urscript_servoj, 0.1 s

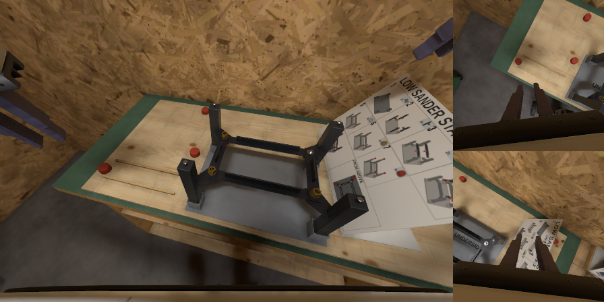R joints 138 63 -106 87 -81 95 14, 512 -411 384, 41 -2 -91, 15 -98 9, 34. L joints 131 75 -98 125 -76 104 71, 366 338 286, 24 8 -97, 36 -93 1, 27. Torso joints 355. Base. Head 0 50. Camera 147 0 505, 64 0 -77, 0 -100 0
servoj([2.4004, 1.0970, -1.8587, 1.5267, -1.4070, 1.6615, 0.2357]) # right
rq_move(187) # right
servoj([2.2837, 1.3070, -1.7063, 2.1813, -1.3323, 1.8222, 1.2445]) # left
rq_move(201) # left
set_torso([0.355])
set_base([0.000, 0.000, 0.0000])
set_head([0.0010, 0.8735])

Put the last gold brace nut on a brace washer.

servoj([2.3791, 1.1467, -1.9027, 1.4740, -1.4994, 1.6012, 0.2358]) # right
set_base([0.000, 0.000, 0.0002])
